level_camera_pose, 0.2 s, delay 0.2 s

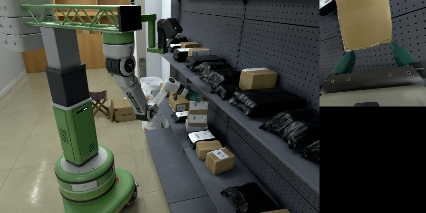R 268 618 1440, 89 45 -2, 2 -1 100, 94. Camera 867, 0 43 90, 100 0 0
R567654610589545498502499600094

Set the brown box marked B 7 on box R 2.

R551646611589545498502499600094
